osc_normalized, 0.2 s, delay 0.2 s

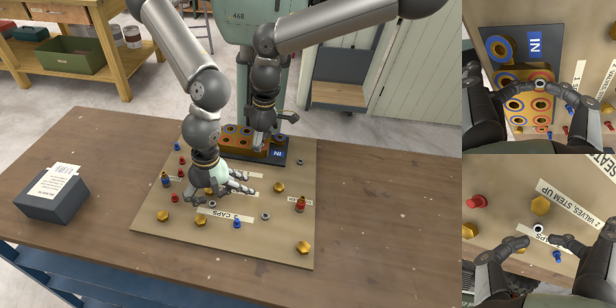R 634 -13 45, -1 2 -100, -57 82 2, 27, tips 0 -23 129, 23 102 130, 0 21 131, -23 101 131. L 417 75 56, -2 0 -100, 99 -11 -2, 13, tips 0 18 128, 23 -93 137, 0 -13 130, -23 -93 137. Base. Camera 1013 140 618, -68 -18 -71, -24 97 -2

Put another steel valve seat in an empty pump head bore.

[-0.003, 0.003, -0.047, 0.000, 0.000, 0.000, 0.56, 0.000, 0.000, 0.000, 0.000, 0.000, 0.000, 0.000, 0.000, 0.000, 0.000, 0.000, 0.000, 0.000, 0.000, 0.000, 0.000, 0.000, 0.000, 0.74, 0.000, 0.000, 0.000, 0.000, 0.000, 0.000, 0.000, -0.007, 0.001, 0.000, 0.000, 0.000, 0.000, 0.000, 0.000]
